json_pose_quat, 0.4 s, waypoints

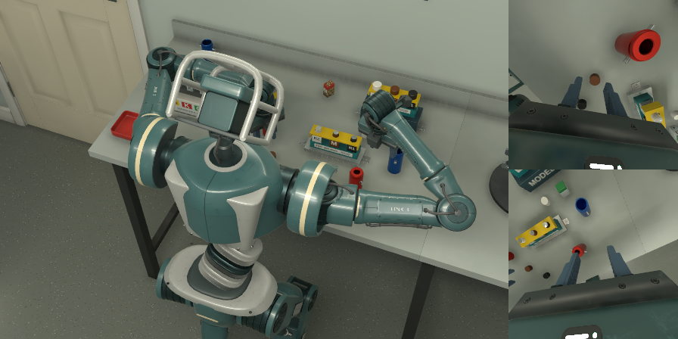R 308 -316 1074, 26 -7 -96, -27 -96 0, 51. L 354 41 931, 3 1 -100, 77 -63 2, 40. Base. Camera -885 -514 2424, 57 28 -77, 38 -92 -5
{"right": {"position": [0.308, -0.316, 1.074], "rotation": [0.019, 0.982, -0.136, 0.134], "gripper": 0.051}, "left": {"position": [0.354, 0.041, 0.931], "rotation": [0.002, 0.904, 0.428, 0.014], "gripper": 0.040}, "base": [0.000, 0.000, 0.000]}

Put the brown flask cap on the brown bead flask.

{"right": {"position": [0.302, -0.323, 1.079], "rotation": [0.023, 0.974, -0.174, 0.141]}, "left": {"position": [0.352, 0.024, 0.899], "rotation": [0.000, 0.896, 0.444, 0.000]}}
